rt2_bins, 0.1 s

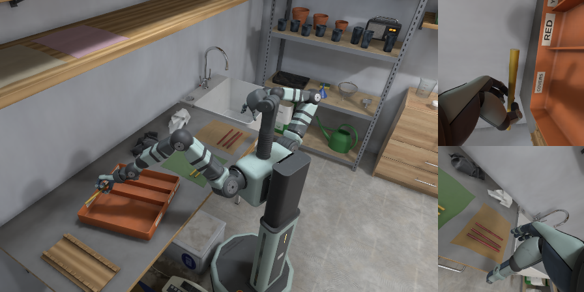R 361 -221 1104, 1 1 -100, 100 0 1, 81, tips 13 -10 103, 18 89 104, 3 90 105, -11 90 102. L 459 638 981, -3 65 -76, -91 -34 -25, 2, tips 15 -28 90, 16 -47 92, 5 -38 54, -8 -35 49. Base. Camera -611 887 2039, 58 -53 -62, -66 -75 3

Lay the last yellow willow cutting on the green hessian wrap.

0 128 128 128 128 128 128 0 128 128 128 128 128 128 128 128 128 128 128 128 131 112 128 127 130 128 255 128 128 128 128 128 128 128 128 128 128 128 128 128 128 128
